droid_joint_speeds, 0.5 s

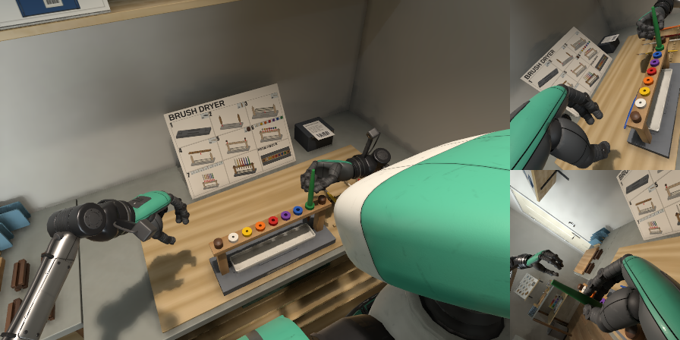R joints 19 22 2 101 107 -81 27, 435 -104 213, -49 87 0, 87 49 -6, 9, tips 15 34 124, 24 57 126, 6 58 125, -10 43 56, -22 42 51. L joints 86 87 -69 117 116 -57 -17, 441 244 250, 0 -24 -97, -70 70 -17, 33, tips 15 -23 125, 24 -71 126, 6 -71 126, -10 -40 66, -22 -39 60. Torso joints 258. Base. Camera -1 247 763, 68 -30 -66, -44 -89 -5

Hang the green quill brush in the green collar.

[0.00, 0.00, 0.00, 0.00, 0.00, 0.00, 0.00, 0.81, -0.002, -0.033, 0.007, 0.004, 0.023, 0.004, 0.000, 0.024, 0.006, 0.000, 0.000, 0.000, 0.000, 0.000, 0.000, 0.00, 0.00, 0.00, 0.00, 0.00, 0.00, 0.00, 0.65, 0.000, 0.000, 0.000, 0.000, 0.000, 0.000, 0.000, 0.000, 0.000, 0.000, 0.000, 0.000, 0.000, 0.000, 0.000, 0.000, 0.000, 0.000, 0.000]
